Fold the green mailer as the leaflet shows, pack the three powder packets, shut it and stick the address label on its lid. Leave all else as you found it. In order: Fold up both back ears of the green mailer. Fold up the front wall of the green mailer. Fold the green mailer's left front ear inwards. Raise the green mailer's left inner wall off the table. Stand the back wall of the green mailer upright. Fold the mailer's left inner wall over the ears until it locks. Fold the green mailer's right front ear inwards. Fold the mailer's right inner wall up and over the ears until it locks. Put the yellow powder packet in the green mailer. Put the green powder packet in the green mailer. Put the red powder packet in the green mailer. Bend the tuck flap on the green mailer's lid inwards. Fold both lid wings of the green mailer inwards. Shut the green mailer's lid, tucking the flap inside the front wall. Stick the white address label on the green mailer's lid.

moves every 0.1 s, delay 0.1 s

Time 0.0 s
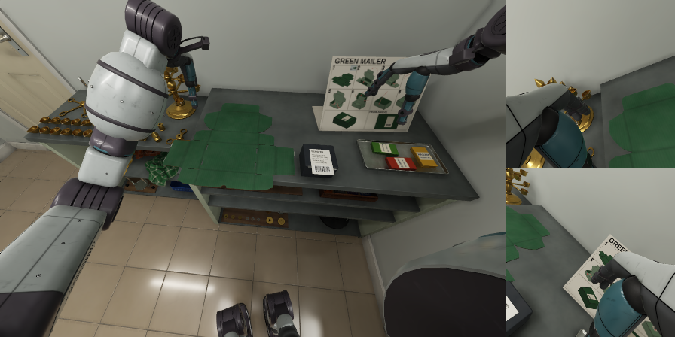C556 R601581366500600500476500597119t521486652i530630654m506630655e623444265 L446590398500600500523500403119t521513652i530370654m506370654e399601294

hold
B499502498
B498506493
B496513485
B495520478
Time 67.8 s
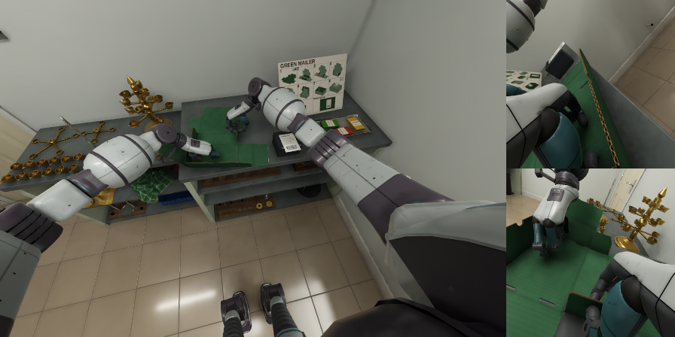C556 R478662423500599485400501505000t524547633i528565636m509554589e562606339 L441674386501597525400503492027t524475633i525409635m509446593e366600276

Rt502510495i502489493m500500496
Rt502511494i502488492m500500496
R500499503502500500500t502514492i503485490m500500496
R500495497508500500500m500500496 Lt500503503i499495504
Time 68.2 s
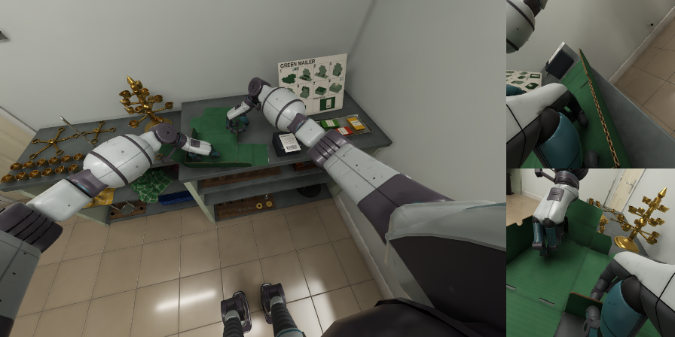C556 R478663423500599485400501505000t524547633i528565635m509554584e562606339 L441673386501597525400503492027t524475633i525409635m509446593e366600276

R501492490514500500500t502516492i503483489m500501497e536513485
R501491485517500500500m500501498
R501493483518500500500 Li499495504
R499496482518500500500
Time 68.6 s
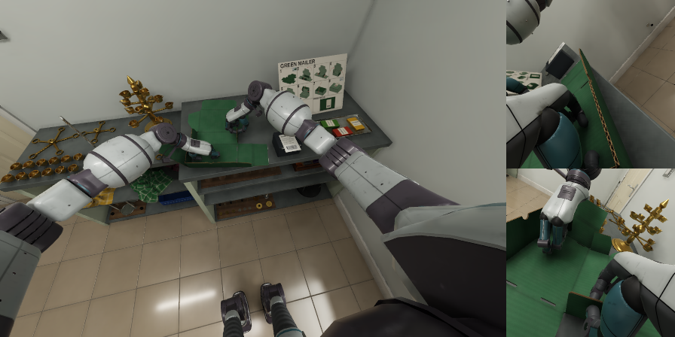C556 R478660419500600503400500505000t524548633i529565636m509555580e574611333 L441674386501597525400503492027t524474633i525409635m509446593e366600276

R498498482517500501500 Li499494504
R498501481517500501500 Lt501504503
R499504480517499500500
R498507479517499500500
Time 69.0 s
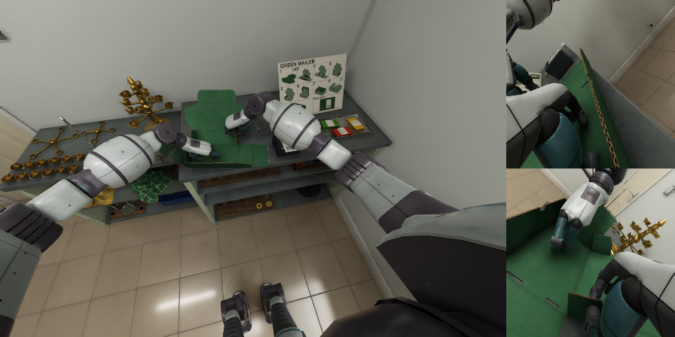C556 R478658413500596530400498506000t524548633i529565636m509555579e587617324 L441674385501597525400503492027t524475633i525409635m509446593e366600276

R498510480517499500500 Li499493504
R498513481518499500500
R498516483518499500500 Li498493504
R498519485516499500500 Lt501505503
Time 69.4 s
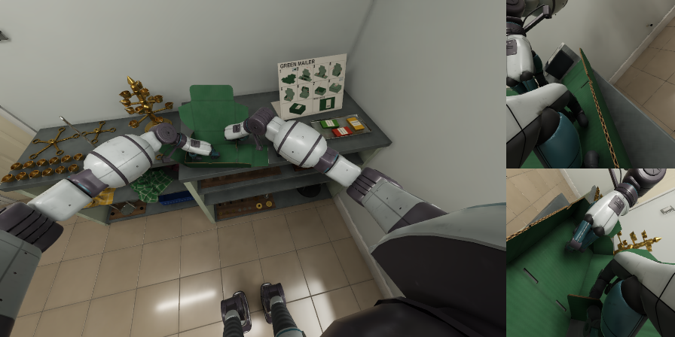C556 R478659406499584554400496505000t523548633i529565636m509555579e595624314 L441674386501597525400503492027t524475633i525409635m509446593e366600277

R498521487514500500500 Li498492504
R498522490509500500500 Lt502505503
R498521493504499500500
R499517497501499499500
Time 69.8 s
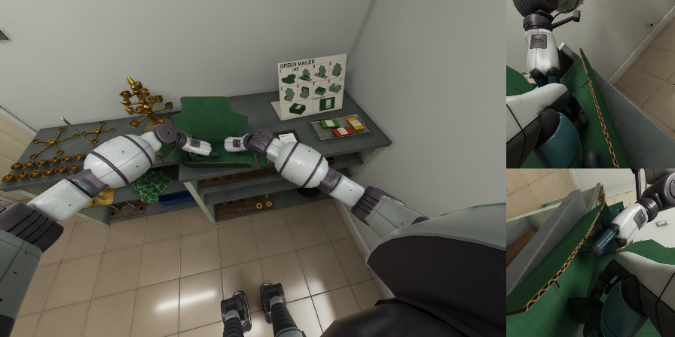C556 R478664401499571570400494504000t522547632i529565636m509555579e598632302 L441674386501597525400503492027t523475633i525409635m509446593e366600277

hold
Li498491504
Lt502506503
L499514501t501502501i499499502
L500503501t501498500i500504501
